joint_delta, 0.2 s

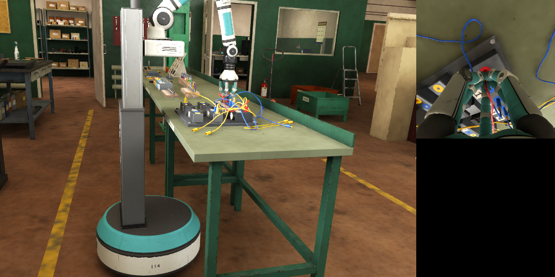R joints -2 41 126 0 12 87, 450 13 962, 0 0 -100, 8 -100 0, 6, tips 0 -12 146, 10 -4 145, 8 10 148, -5 7 146, -10 -4 147. Torso joints 893. Base. Camera -199 -1914 1259, 26 93 -26, 96 -26 4

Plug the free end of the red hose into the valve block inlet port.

R499502500498499502522t500485497i510497500m505509501r494508501l494499500 B500500500
